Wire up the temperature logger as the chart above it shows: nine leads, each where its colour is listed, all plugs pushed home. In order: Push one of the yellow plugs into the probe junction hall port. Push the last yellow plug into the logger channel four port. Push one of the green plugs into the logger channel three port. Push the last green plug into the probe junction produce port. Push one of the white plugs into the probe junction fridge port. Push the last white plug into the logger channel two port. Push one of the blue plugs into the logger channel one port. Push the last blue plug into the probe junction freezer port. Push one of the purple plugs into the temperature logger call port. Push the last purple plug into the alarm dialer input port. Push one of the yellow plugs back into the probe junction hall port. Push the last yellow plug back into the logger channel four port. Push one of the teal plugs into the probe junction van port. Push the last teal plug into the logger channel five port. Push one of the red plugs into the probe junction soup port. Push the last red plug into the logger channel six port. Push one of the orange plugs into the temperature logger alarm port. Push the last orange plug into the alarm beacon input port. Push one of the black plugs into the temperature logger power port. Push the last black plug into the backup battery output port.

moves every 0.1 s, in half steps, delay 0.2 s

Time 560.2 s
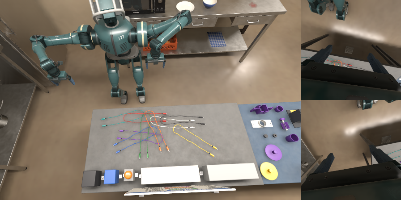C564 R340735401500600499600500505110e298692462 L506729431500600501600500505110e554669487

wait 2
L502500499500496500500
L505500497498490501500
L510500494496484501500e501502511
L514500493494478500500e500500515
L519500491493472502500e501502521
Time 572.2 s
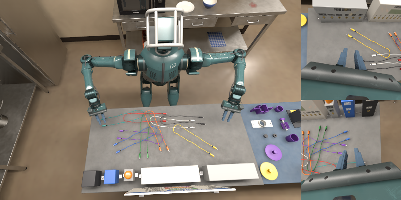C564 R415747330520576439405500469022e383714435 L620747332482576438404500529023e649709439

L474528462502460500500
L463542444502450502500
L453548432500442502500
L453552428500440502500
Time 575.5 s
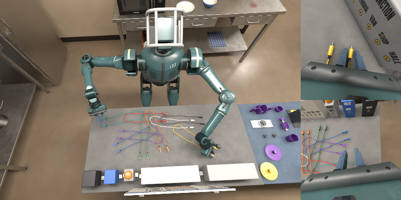C564 R415747330520576439405500469022e383714435 L605788283553577463443500418022e616716360

hold
hold
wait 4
L498472500498502496500
L494438502496506494500e514464504
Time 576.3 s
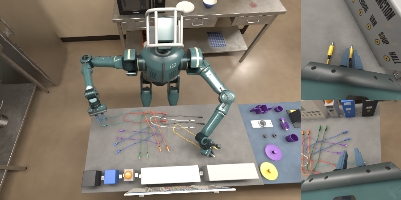C564 R415747330520576439405500469022e383714435 L605788283553577464443500418011e615716360

L484402508492512492500e524446510
L472382514490518488500e528440514
L460370520490524486500e524440516
L452368526490526486500e524442520
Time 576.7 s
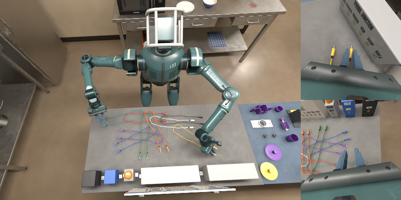C564 R415747330520576439405500469022e383714435 L601770284554571455436499423011e620706362

L444366527488526488500e518444518
L440372527486528488500e508444514
L438372527486528488500
L438372529486528488500
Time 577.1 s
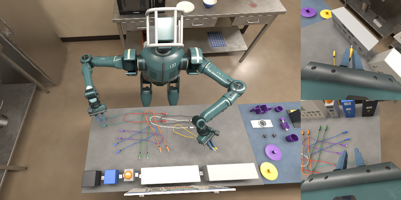C564 R415747330520576439405500469022e383714435 L590742290549562439422500437011e624694366

L438370529486526490500
L440372527486526492500e494444514
L440372525486526494500e490444514
L442370527488524494500e488444514
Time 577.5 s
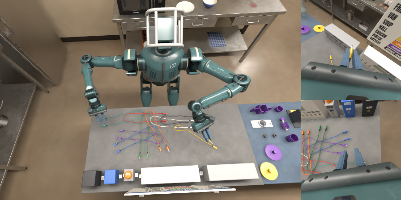C564 R415747330520576439405500469022e383714435 L577715296540552424412500453011e624683368

L444368527488522494500e486446514
L446368525486522496500e484446516
L448368523486520496500e480448516
L452366522488518496500e478448516
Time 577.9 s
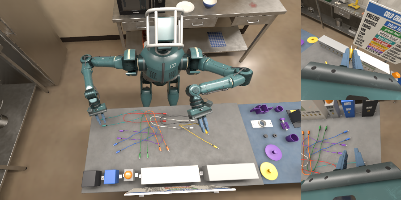C564 R415747329520576439405500469022e383714435 L565688301528543414405500469011e621671372

L454366520488518498500e476452516
L460370518488516498500e474454516
L466382518490514498500e474458516
L470390516492512498500e472460514
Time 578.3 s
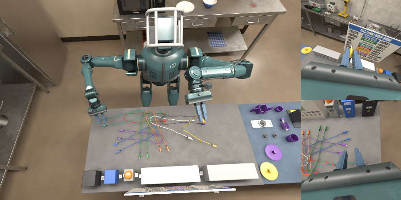C564 R415747330520576439405500469022e383714435 L555660305518535408402500481011e616661375

L476402512492510500500e474466512
L480412508492508500500
L484424506494506500500
L486430506496504500500
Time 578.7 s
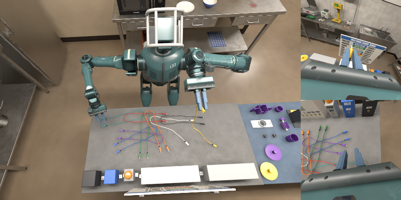C564 R415747330520576439405500469022e383714435 L550639308511530405401500488011e610653378

L488438506496504500500
L490442506496504500500
L492442506496504500500
L490440504496502500500
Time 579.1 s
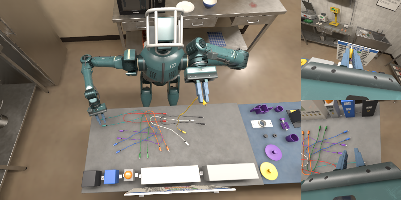C564 R415747330520576439405500469022e383714435 L547625309508528404400500491011e605649379

L492440504496502500500
L492442504496502498500
L494438504494502498500
L494432502496502500500
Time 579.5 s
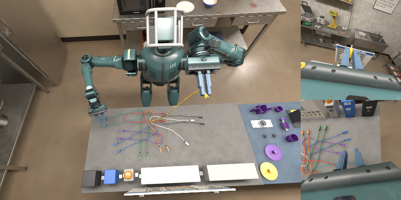C564 R415747330520576439405500469022e383714435 L546614310507526404400500493011e600646380

L494424502496502500500
L494418502496502500500
L494420502494502500500
L496430500
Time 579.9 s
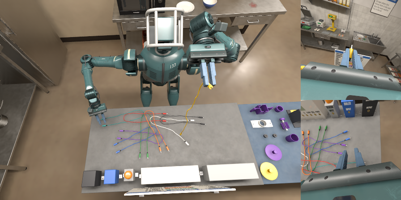C564 R415747329520576439405500469022e383714435 L544597310506524403400500494011e588639384

L500458500
L500484500
hold
L502500500
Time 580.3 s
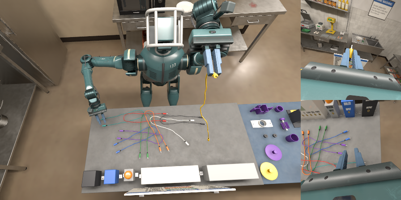C564 R415747330520576439405500469022e383714435 L544587311505522403400500495011e579636387

hold
L500500500
hold
hold
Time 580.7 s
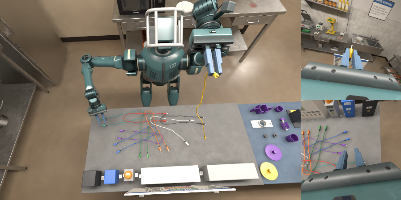C564 R415747330520576439405500469022e383714435 L544587311505522403400500495011e580636387

L500532500
L502566500
L510602496502500500500
L510624494506500500500
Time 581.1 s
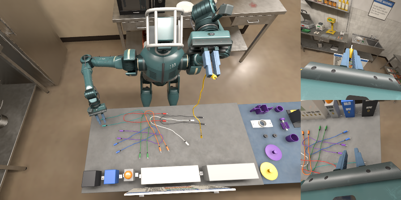C564 R415747330520576439405500469022e383714435 L544594311505521402400500495011e587638384

L512638492508500500500e584548479
L516642490510500500500e576550483
L522642486512500500500e568554483
L526640484512500500500e560556485
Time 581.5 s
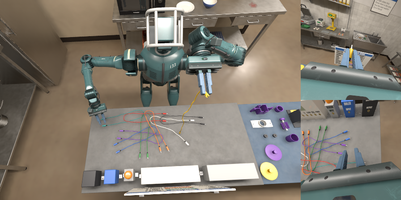C564 R415747330520576439405500469022e383714435 L547621309505525403400500495011e605649380

L528638482514500500500e556558487
L534638482516500500500e554558491
L538636480516500502500e552558495
L540634480516500502500
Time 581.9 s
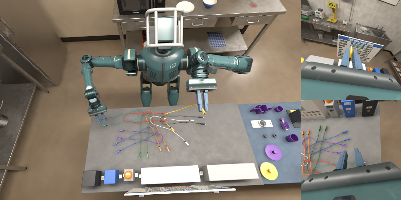C564 R415747330520576439405500469022e383714435 L553651305505534406400500495011e617661377

L542634478518500500500
L542634478520500500500
L544632480520500500500e538558508
L546634480520500500500e536552514
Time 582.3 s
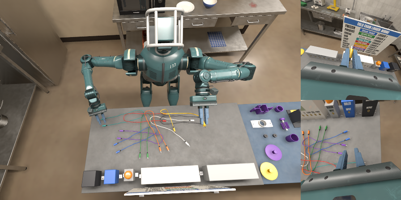C564 R415747330520576439405500469022e383714435 L562679301505545411400500495011e627674376

L546632480518500502500
L546632480518500502500
L546632480520500500500
L546632480520500500500e520544512
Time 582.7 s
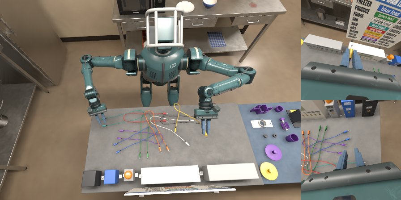C564 R415747330520576439405500469022e383714435 L571708297504557418400500495011e634686379

L544634480518500502500
L544634478516500502500
L542634478516500500500
L540634476516500500500e498538492
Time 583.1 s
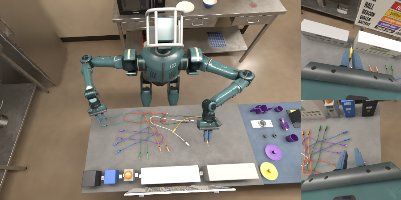C564 R415747330520576439405500469022e383714435 L581736293503568426400500495011e638696381

L534632470514500500500e490536482
L530628466512500502500e482534474
L524610462508500500500
L516584458506500500500
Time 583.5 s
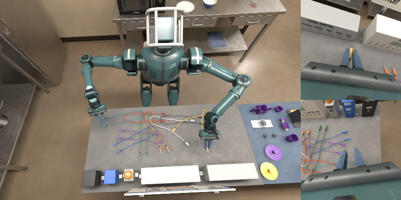C564 R415747330520576439405500469022e383714435 L589764287503575434400500495011e636704378

L508556460
L502534466
L500514480
hold
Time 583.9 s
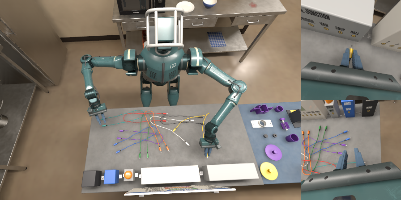C564 R415747329520576439405500469022e383714435 L591778279503577436400500495011e631709372

hold
hold
L500500494
L500502488
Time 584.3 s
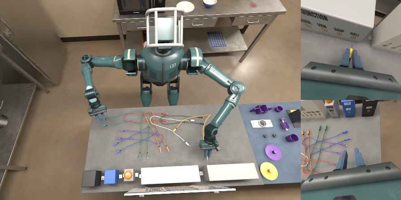C564 R415747330520576439405500469022e383714435 L591778279503577436400500495011e630710371

L500502478
L500502474
L500500476
L500500484
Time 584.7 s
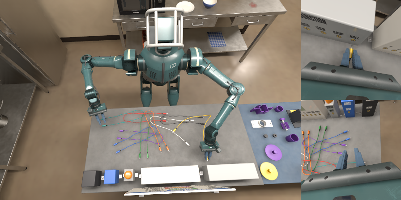C564 R415747330520576439405500469022e383714435 L591779275503577436400500495011e629710370

L500498486
L500500486
L502500484
L502498478
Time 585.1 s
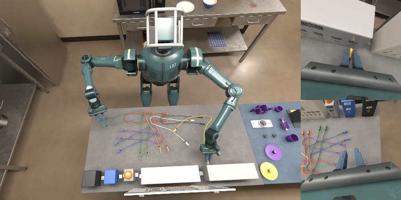C564 R415747330520576439405500469022e383714435 L591779272503577437400500495011e626710367

L502492472
L502490472
L502490476
L502490482
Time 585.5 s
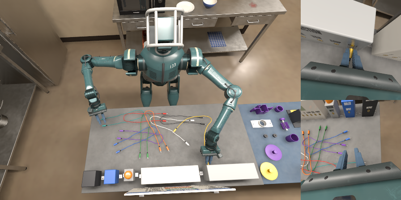C564 R415747330520576438405500469022e383714435 L591779269503579438400500495011e624711365

L500492496
L500494504e508494506
L500496504e506494504
hold
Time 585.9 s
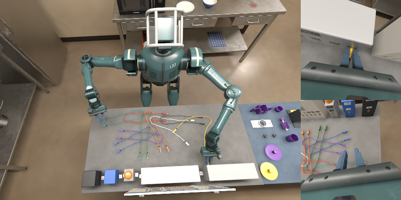C564 R415747329520576439405500469022e383714435 L591779268503578437400500495011e624711365

hold
hold
L500494504500500500511
hold
L500496504
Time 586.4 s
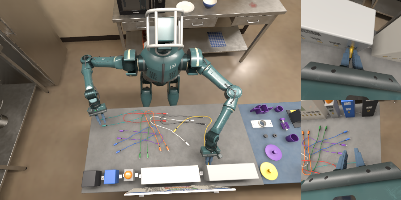C564 R415747329520576439405500469022e383714435 L591779268503577437400500495011e624710365

hold
L500500504
L496482518500504500500
L490464536498510500500
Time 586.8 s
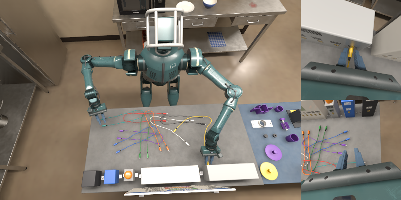C564 R415747329520576439405500469022e383714435 L591779269503577437400500495022e625710366

L475456564498518500500
L459462588500526500500
L447474599500530500500e544480550
L441488603500532500500
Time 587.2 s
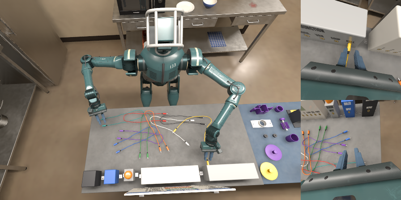C564 R415747329520576439405500469022e383714435 L588772279497577436400500505022e633706374

L435500603500532500500
L435506603500534500500
L433510601500534500500
L433514601502534500500e516502524
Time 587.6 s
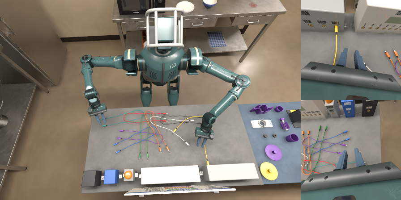C564 R415747330520576439405500469022e383714435 L575769300483576438404500527022e640706383

L431516599502534500500e510504516
L431518597500536500500e506508510
L437520589500532500500e502514504
L443520575500530500500e498512496
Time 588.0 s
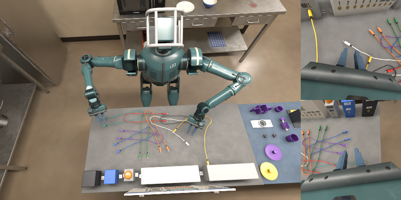C564 R415747330520576439405500469022e383714435 L561772321468577444413500550022e642707387

L453520552500524500500
L468520532500518500500
L482514514502510502500
hold
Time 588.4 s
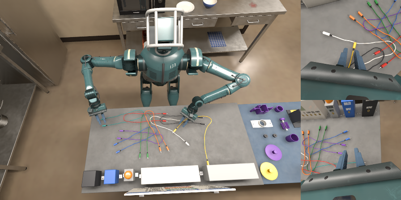C564 R415747330520576439405500469022e383714435 L550776335458576451425501566022e641710385

L500500500500502500500
hold
L500500500500500500500
L498502498
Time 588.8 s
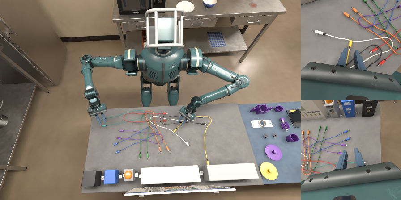C564 R415747330520576439405500469022e383714435 L549777336456576453427500569022e640710385

L490510486
L482518476500502500500
L476530470
L476536470
